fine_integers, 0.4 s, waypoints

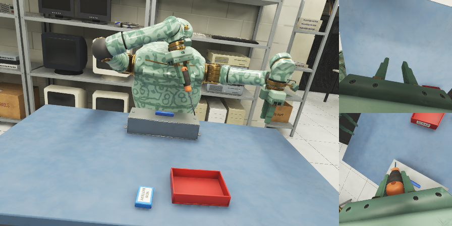R 441 66 246, 22 37 -90, 66 -74 -14, 31. L 518 394 150, -1 -2 -100, 100 -1 -1, 36. Base. Camera 1380 -23 463, -93 4 -36, 0 99 12
44122,6614,24600,-26462,-9699,-5006,3146,51841,39427,14968,22291,22044,-281,3615,0,0,0

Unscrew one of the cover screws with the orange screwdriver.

43398,9192,25056,-28652,-6763,-3315,16,51907,39743,14902,22328,22096,-46,3615,3,-1,-1
